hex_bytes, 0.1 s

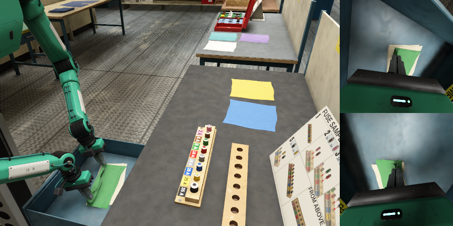R -359 858 714, 30 95 -1, -95 30 5, 2. L -348 855 912, 31 95 -2, 95 -32 -6, 2. Base. Camera 1555, -1 54 84, 100 3 0

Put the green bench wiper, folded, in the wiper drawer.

80180180A8218017E3FD67F77FC80D800800800FFC800800800
